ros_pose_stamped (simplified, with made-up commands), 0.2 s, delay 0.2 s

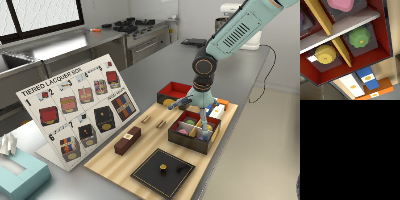R 402 -113 74, 7 -17 -98, 41 -90 18, 142, tips 0 -109 127, 95 55 129, -96 56 129. Base. Camera 317 577 553, 32 -80 -50, -94 -35 -4
pose: {position: {x: 0.4018, y: -0.1134, z: 0.0742}, orientation: {x: 0.973, y: 0.210, z: 0.018, w: 0.089}}
gripper: {position: 0.1421}
thumb: {thumb_x: 0.0000, thumb_y: -0.1089, thumb_z: 0.1270}
index: {index_x: 0.0950, index_y: 0.0548, index_z: 0.1290}
middle: {middle_x: -0.0957, middle_y: 0.0556, middle_z: 0.1287}
base: {forward: 0.0000, left: 0.0000, turn_left: 0.000}

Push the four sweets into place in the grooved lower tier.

pose: {position: {x: 0.4077, y: -0.1303, z: 0.0726}, orientation: {x: 0.973, y: 0.212, z: 0.019, w: 0.094}}
thumb: {thumb_x: 0.0000, thumb_y: -0.1089, thumb_z: 0.1271}
index: {index_x: 0.0951, index_y: 0.0549, index_z: 0.1289}
middle: {middle_x: -0.0956, middle_y: 0.0556, middle_z: 0.1288}
base: {forward: -0.0001, left: -0.0001, turn_left: 0.000}
